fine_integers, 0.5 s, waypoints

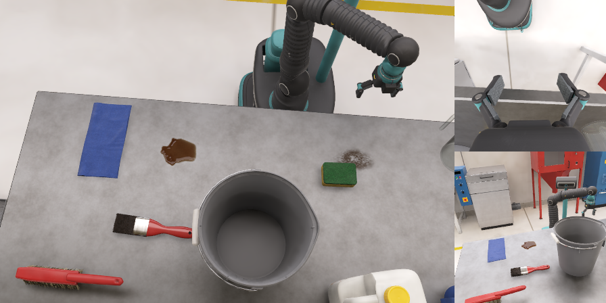R 304 187 886, 0 0 -100, 0 100 0, 96. Camera 948 -296 2090, -36 1 -93, 2 100 0
30375,18676,88587,0,31416,-5,9599

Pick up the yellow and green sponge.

30374,18695,92592,1,31413,-4,9600
